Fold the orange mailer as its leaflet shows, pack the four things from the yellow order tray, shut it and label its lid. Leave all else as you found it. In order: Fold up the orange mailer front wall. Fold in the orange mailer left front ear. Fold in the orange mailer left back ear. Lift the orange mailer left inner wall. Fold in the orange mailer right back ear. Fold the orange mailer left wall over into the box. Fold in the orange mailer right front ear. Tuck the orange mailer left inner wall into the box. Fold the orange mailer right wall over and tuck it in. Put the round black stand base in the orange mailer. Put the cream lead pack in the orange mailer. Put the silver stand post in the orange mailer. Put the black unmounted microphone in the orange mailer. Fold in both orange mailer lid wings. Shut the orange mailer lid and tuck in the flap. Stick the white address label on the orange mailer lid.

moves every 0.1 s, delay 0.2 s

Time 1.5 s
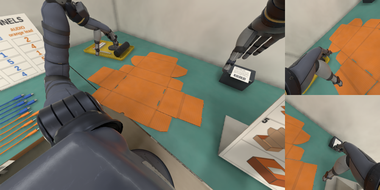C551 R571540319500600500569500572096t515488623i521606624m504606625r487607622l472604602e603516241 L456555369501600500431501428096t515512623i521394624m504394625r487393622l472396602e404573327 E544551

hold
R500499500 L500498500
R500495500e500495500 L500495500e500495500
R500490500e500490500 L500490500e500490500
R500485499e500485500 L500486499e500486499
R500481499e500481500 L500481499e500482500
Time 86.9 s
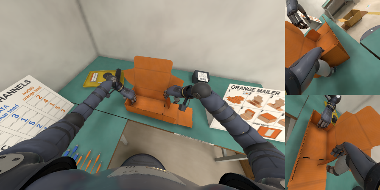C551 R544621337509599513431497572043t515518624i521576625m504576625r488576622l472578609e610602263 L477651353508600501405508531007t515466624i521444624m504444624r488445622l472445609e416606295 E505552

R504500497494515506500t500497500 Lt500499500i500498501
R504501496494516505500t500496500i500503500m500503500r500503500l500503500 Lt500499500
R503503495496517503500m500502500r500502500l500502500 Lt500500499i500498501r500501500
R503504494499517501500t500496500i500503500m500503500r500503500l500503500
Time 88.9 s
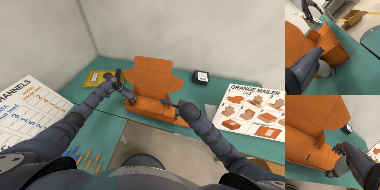C551 R552629318500600501549499587079t515500624i521594625m504594625r487594622l472595607e595618251 L477651353508600501405508531009t515468624i521445624m504443625r487446622l472445609e416606295 E505552

R503520512500502500500t500496500i500504500m501504500r500504500l500504499e502499497
R503508520499499500500t501497500i500503500
R502503525499497500500t501495500i500504500m500504500r500504500l500503499
R499502525500495500500m500504500r500503500
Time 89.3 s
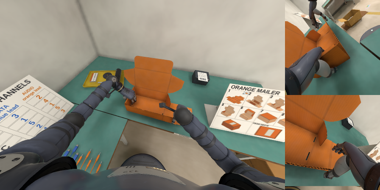C551 R553639321500600500554500584089t514494624i521599625m504598625r487599622l472600605e595619249 L477651353508600501405507531009t515468624i521445624m504443625r487446622l472445609e416606295 E505552

R488502523500491500500t501497499i500502500m500504500r500504499l500503498
R476502522500486500500t501499499i500502499m500503500l500502499
R469503521500486500500r500502500l500502499
R466503520500489500500t502499500
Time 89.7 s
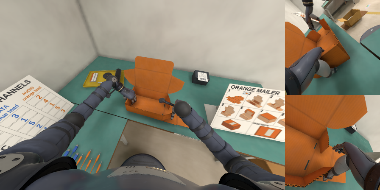C551 R550640330500600500544500590096t514490623i521603625m504603625r487603622l472602604e593618256 L477651353508600501405507531010t515469624i521445624m504443625r487446622l472445609e416606295 E505552

R464502518500494500500
R462501516t502500500i500505498e473503522
R460501515t503502500i501506498e470502522
R462499515500500500500t505501500i502508497m500501500r500501500 L495515499
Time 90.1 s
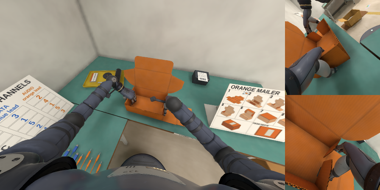C551 R536640337500600500531500595096t513488623i520600626m504604625r487605622l472603603e583619265 L477651353508600501405507531010t515469624i521445624m504443625r487446622l472445609e416606295 E505552

R477487510t504500500m500502500 L494505499
R494473504t503501500i500503499 L494496499t500496499i500499500m500501500
R502466501i500503499m501504500r500501500l500501499 L497497499499499504500t501486496i500506498m500504499r501503499l501501500
R503467499 L500501498501500507500t503474490i499513495m500507497r501504498
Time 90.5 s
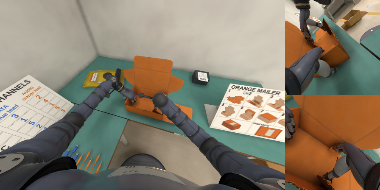C552 R524636341500600500531500595096t517491623i521603625m504604625r487606622l472603603e575618272 L476650352508600499405507531010t515468624i521442625m504443625r487445622l472445609e416606294 E505552

R502480499t499498500m500501500 L501503498501500506500t504466484i499516493m500508496r501505498l501502499
R501494500t498497500 Lt504469485i499516493m501508496r501506498
Rt497496500 Lt504469485i500517493m501509496
hold
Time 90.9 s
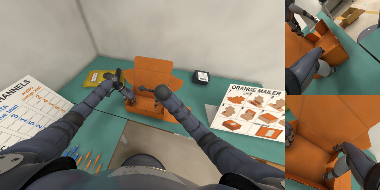C551 R525624341500600500531500595096t517491623i521604625m504607625r487607622l473601604e574616275 L476650352500600501405500531004t515464623i520445624m504445624r488446622l473446609e416605294 E505552

Lr501506497
Lt503468484l499500500
R500500499
hold
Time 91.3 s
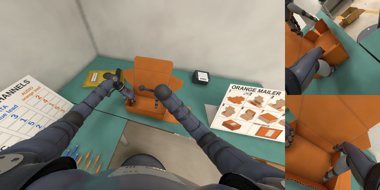C552 R525625341500600500531500595096t515488623i521604625m504607625r487607622l473601604e574616275 L476650352500600501405500531004t516464624i523446624m504446624r488447622l473446608e416605294 E505552

R500500499 Lr500504498
hold
hold
R483498492501497500500i500499500r500498500l499502499
R466497485502495500500t500506502i500497501m500498500r500496500l499500500e484501504
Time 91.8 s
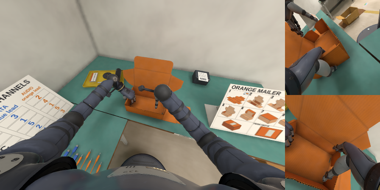C552 R525625341500600500531500595096t515488623i521604625m504607625r487607622l473601604e574616275 L476650352500600500405500531003t516464623i523446625m504446624r488446621l472446609e416605294 E505552

R460496483502494499500t500503501i500499500m500496500r500497500
R461496483502494499500t500506502i500499500m500498500r500496500l500499501
R462497483502494500500t500517503i500493501m500494500
R462497482502494500500t500504500i500501499r500496500l500499501
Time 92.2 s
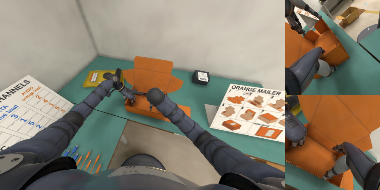C552 R511623335501600503524497597095t515491624i521599626m504604625r487603622l472599605e565617277 L476650352500600500405500531003t516464623i523446625m504446624r487446621l472446609e416605294 E505552

R461497482501494500500t500500499m500495500r500497500
R461497484501494500500t500495498m500496500r500497500l500498501e476497505
R461499490502495499500e480490513 Li497517491l501501500
R460503496501496500500e482484520 L500501500t502476490i497513494m500506497r501503499
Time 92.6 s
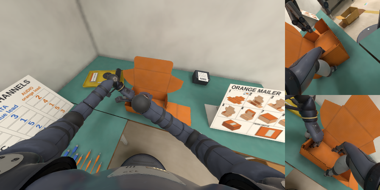C552 R494622327501600505515495599084t515498625i521594627m504599625r487598622l472597606e554617278 L476650352500600500405500531003t516464623i523446625m504446624r487446621l472446609e416605294 E505552

R459507504i500506498e481479524 Lt501491497i500505498m500502499r500501500l500501500
R462511510500499500500t500506501m500499500e482476524 L500501501t501501500i504499500m500499500r500499500l500499500
R477515508t500501500m500501500e492482518 Lt501502500i502498500m500498500r500498500l500498500
R492517503i501503498m500501500e504491510 Lt500502500i501498500m500498500r500497500
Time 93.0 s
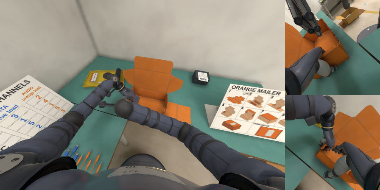C551 R476624327501600507510493599084t515497624i521595627m504596625r487597622l472597606e546608288 L476650352500600500405500531005t516465624i521445624m504445624r488446622l472447609e416605294 E505552

R500515500t500497500m500501500e507496505 Li501499500l499497500
R502512500i500503498e507498503 Lm500499500
R502515500e506499502
R501518501i500502499e505499501
